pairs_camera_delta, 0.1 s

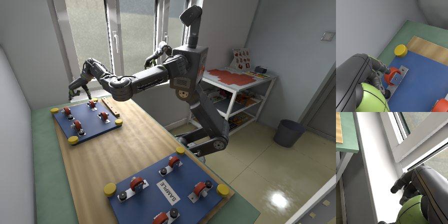R -156 -368 1327, -8 85 52, -100 -8 -2, 35, tips 15 12 124, 15 81 125, 6 44 74, -10 40 66, -21 39 60. L -523 -84 902, -9 85 51, 95 -8 30, 62, tips 15 6 124, 15 -99 125, 6 -43 74, -10 -40 66, -21 -39 59. Base. Camera 565, 8 -85 -52

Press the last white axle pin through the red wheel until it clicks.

R: position x=+0 y=+0 z=+0 grip=-1 thumb thumb_x=+0 thumb_y=+0 thumb_z=+0 index index_x=+0 index_y=+0 index_z=+0 middle middle_x=+0 middle_y=+0 middle_z=+0 ring ring_x=+0 ring_y=+0 ring_z=+0 little little_x=+0 little_y=+0 little_z=+0 | L: position x=+37 y=-20 z=+20 rotation rx=-0.8 ry=+8.4 rz=+4.4 grip=-1 thumb thumb_x=+0 thumb_y=+0 thumb_z=+0 index index_x=+0 index_y=+0 index_z=+0 middle middle_x=+0 middle_y=+0 middle_z=-1 little little_x=+0 little_y=+0 little_z=+0 | base forward=+0 left=+0 turn_left=+0.0
